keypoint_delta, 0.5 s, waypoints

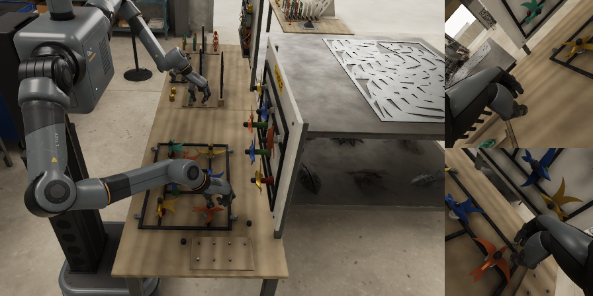R 18 827 758, 4 100 3, 94 -5 34, 25, tips 16 26 123, 25 67 124, 6 67 124, -13 40 66. L -82 777 1366, 1 100 1, -99 1 16, 26, tips 16 -26 124, 25 -68 125, 6 -68 124, -13 -40 66. Base. Camera 913, 2 62 79, 100 -4 0

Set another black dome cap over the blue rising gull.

R611543477497500497505499501t500499500i500500500m500500500r500500501 L501500500504501499495501501t500499500i500500500m500500500r500500500 B500500500
